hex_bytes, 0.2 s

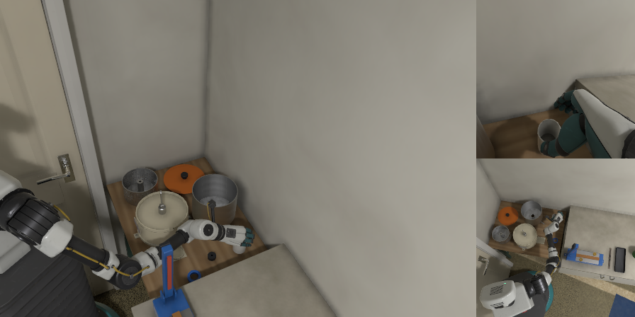R 110 1278 969, 23 84 49, 97 -18 -15, 73, tips 15 3 125, 21 91 126, 4 91 125, -12 92 122, -28 93 108. Base. Camera 1390, 5 67 74, 100 -8 0

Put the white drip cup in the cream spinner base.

7D67F88758008008003E5800800800800800800800800800800800800800800800800800800
